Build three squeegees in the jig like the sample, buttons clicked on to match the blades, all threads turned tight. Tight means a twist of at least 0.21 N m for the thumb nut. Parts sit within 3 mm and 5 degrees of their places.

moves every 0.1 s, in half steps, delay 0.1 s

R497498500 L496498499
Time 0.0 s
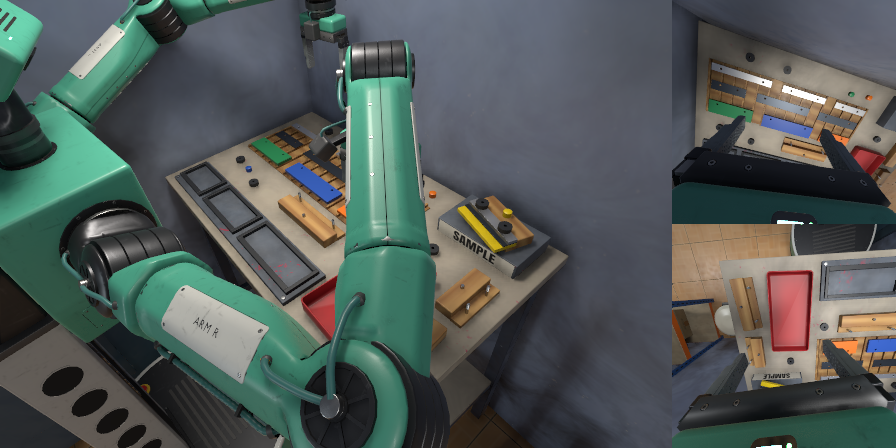C543 R507605366500600500429500571110e496578278 L486599492500600501570501429110e394557492

R492502507500504500500
R486508514500512500489e508498512 L497498500
R472526539500534500500e519494528
R454548568500558500471e525472548
R441562591501574498500
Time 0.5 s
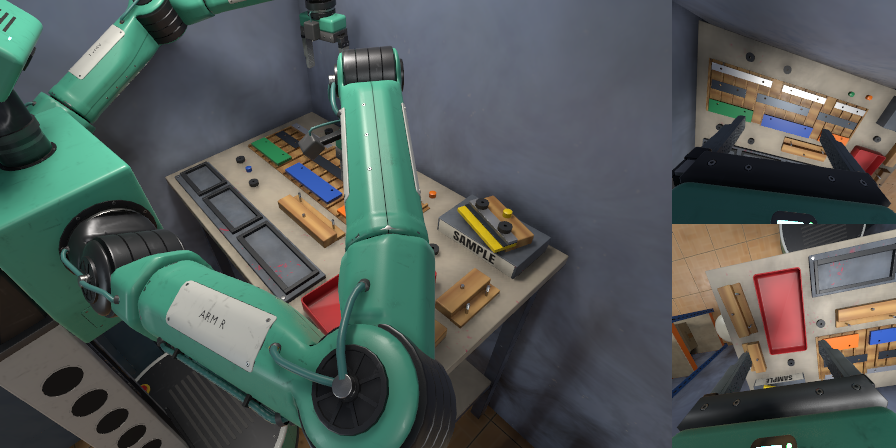C543 R501612375499600500449500586080e500575284 L486599492500600501570501429110e394557492

R434566599501582498481
R430570600500584500500
R430572600502584501489
R432572602503586500500
R432570602503586500500e514448646
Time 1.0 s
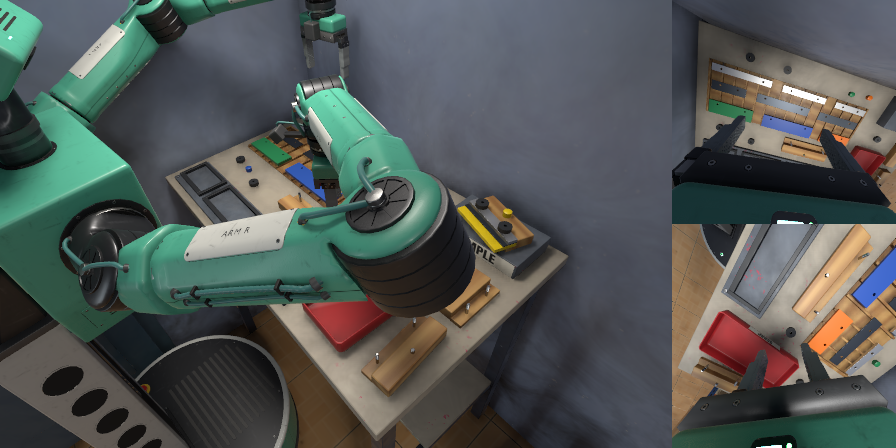C543 R484631401500600499525501597050e507559313 L486599492500600501570501429110e394557492

R432568599503584500500e503454653
R435566594503580500500e495468652
R449560574503562500500
R467550545503538500500
R485538522503520500500e505520545
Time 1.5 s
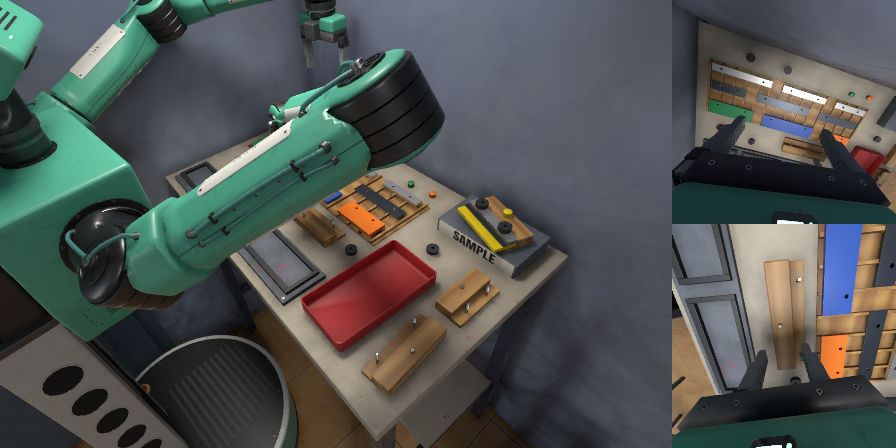C543 R469649423500600499577500564050e506552348 L486599492500600501570501429110e394557492

R495530506e516536518
R497520500e516536505
hold
hold
hold
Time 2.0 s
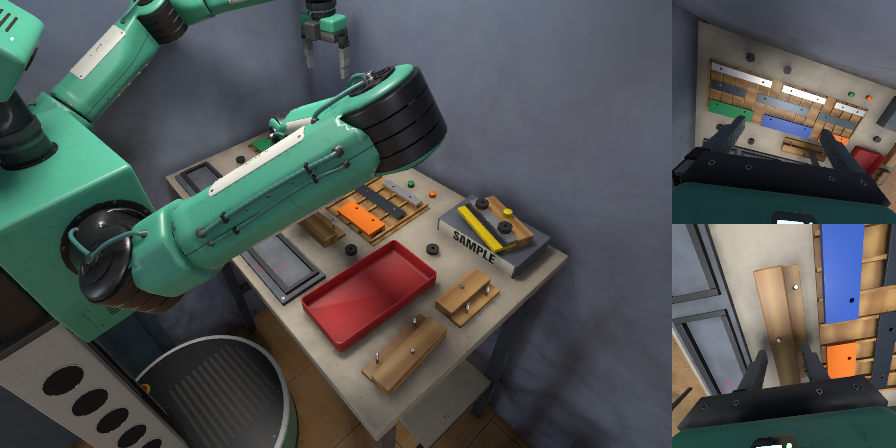C543 R469653423500600500579500562050e509557350 L486599492500600501570501429110e394557492

hold
hold
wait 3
R497512498
R495526496500502500500
R498532496
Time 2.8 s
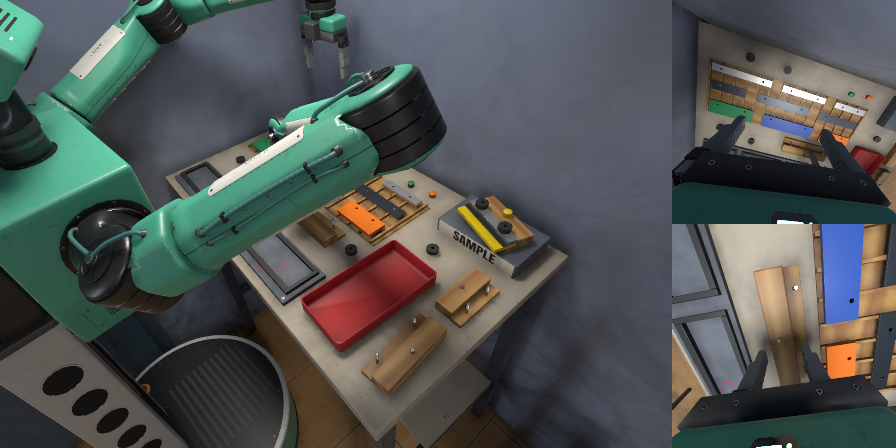C543 R468654423500600500579500562050e509558350 L486599492500600501570501429110e394557492

R500530497
R498524499
R496514499500500500494
R497504500
R497500500500500500486
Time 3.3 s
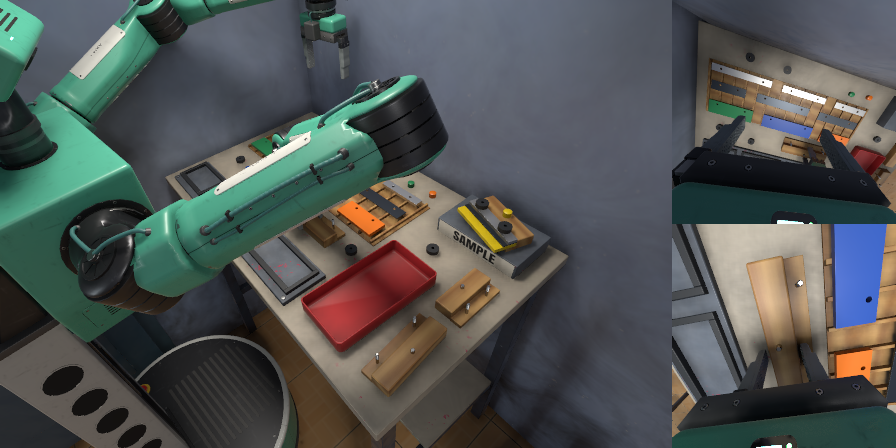C543 R468662423499600500579500561044e510562353 L486599492500600501570501429110e394557492

hold
hold
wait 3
R498484499
R498466499
R497434500500498500500e489470481
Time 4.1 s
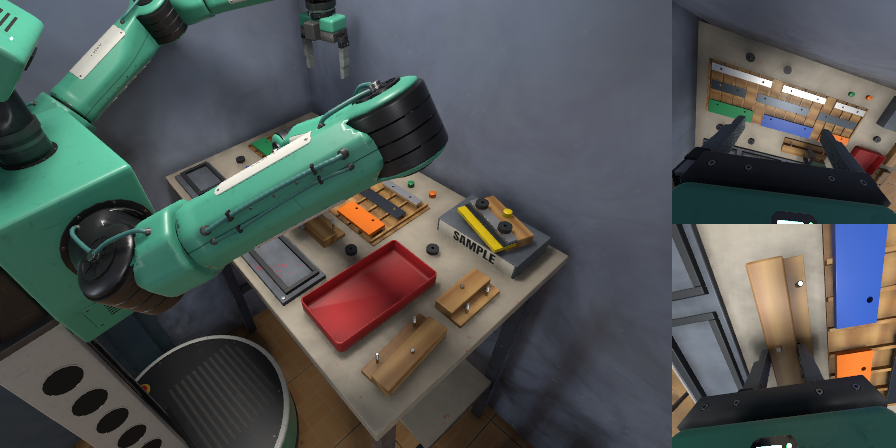C543 R469660423499600500579501561040e510561351 L486599492500600501570501429110e394557492

R496410499500494500500
R492424494500474500500
R486454489500450500500
R482480484498424499500e504508488
R479494478500404500500e507516491
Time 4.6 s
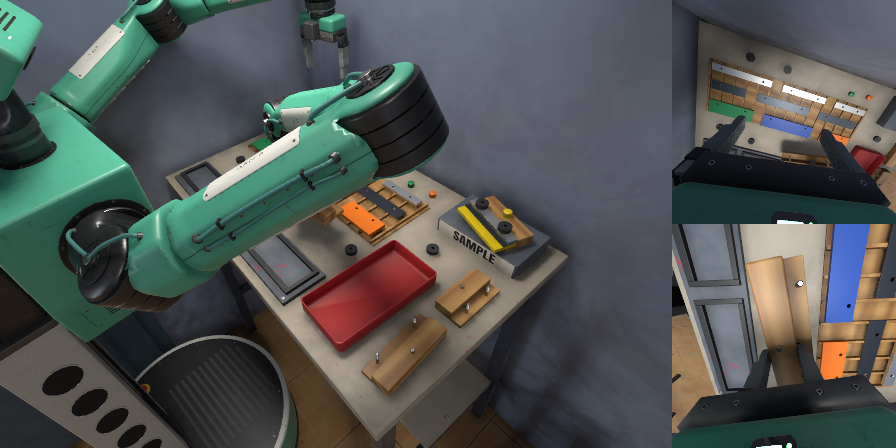C543 R467644421499600500565500576040e508555345 L486598492500600501570501429110e394557492

R477498477500394500500e512522489
R476496476500392500500e510522490
R476498476500394500500e509522492
R475498477500394500500e509520492
R477498477500392500500e508520493
